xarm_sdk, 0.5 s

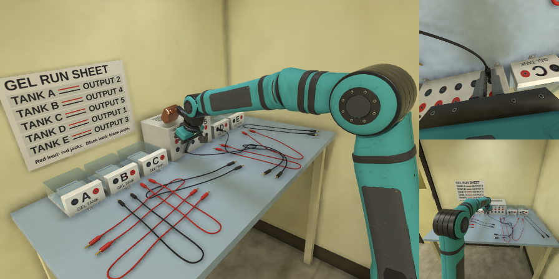R 830 -272 55, 45 -10 -89, 21 98 0, 11. Camera 258 506 505, 46 -80 -40, -88 -47 -7
arm.set_servo_cartesian([830.0, -271.5, 55.5, -180.0, 27.2, 167.9])
arm.set_gripper_position(81)

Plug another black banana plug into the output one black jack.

arm.set_servo_cartesian([855.3, -276.8, 54.0, -180.0, 27.2, 167.9])
arm.set_gripper_position(0)
